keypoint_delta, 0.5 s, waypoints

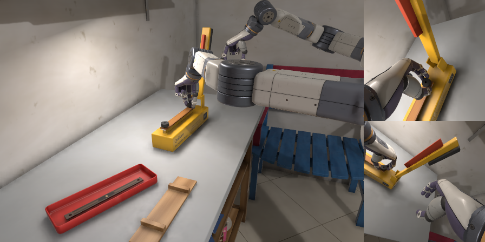R 212 251 1124, 0 100 0, -88 0 47, 44, tips 15 17 125, 24 76 125, 6 76 125, -10 40 66, -22 39 60. L 21 379 1003, -1 100 0, 45 1 -89, 23, tips 15 -23 125, 24 -62 125, 6 -61 126, -10 -40 66, -21 -39 60. Base. Camera 475, -1 41 91, 100 3 0

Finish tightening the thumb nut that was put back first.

R500500500504500497496500502t500500500i500500500m500501500r500500500l500500500 L501500500484500514517501484t502478494i498510497m499511495r500500498l500500498 B500500500
